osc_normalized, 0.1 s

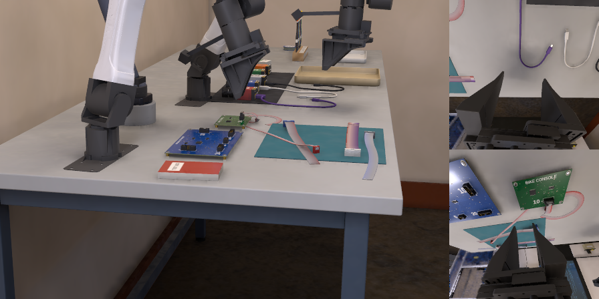R 241 8 79, 39 -1 -92, -8 100 -5, 32. L 399 296 111, -5 1 -100, 9 100 0, 75. Camera 644 -1554 378, -26 93 -26, 96 27 1

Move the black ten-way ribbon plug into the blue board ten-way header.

[-0.037, 0.078, -0.029, 0.003, -0.050, 0.008, 0.16, 0.000, 0.000, 0.000, 0.000, 0.000, 0.000, -1.00]
